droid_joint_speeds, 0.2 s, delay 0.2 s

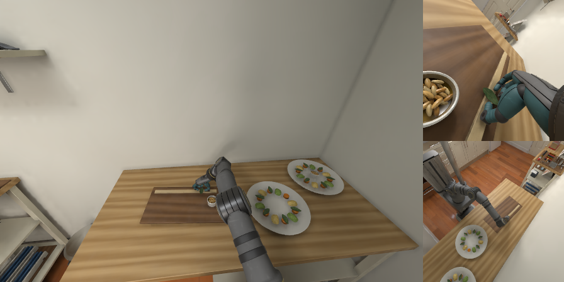R joints -18 64 -28 56 69 69 -104, 603 153 14, 1 2 -100, 17 98 2, 18, tips 14 18 90, 14 61 91, 5 36 62. Torso joints 534. Base. Camera 30 151 689, 85 -8 -52, -9 -100 0

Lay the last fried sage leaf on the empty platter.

[0.00, -0.01, 0.00, 0.02, 0.00, -0.01, -0.01, 0.86, 0.000, 0.018, 0.000, 0.000, -0.018, 0.000, 0.000, 0.000, 0.000, 0.000, 0.000, 0.000, 0.00]
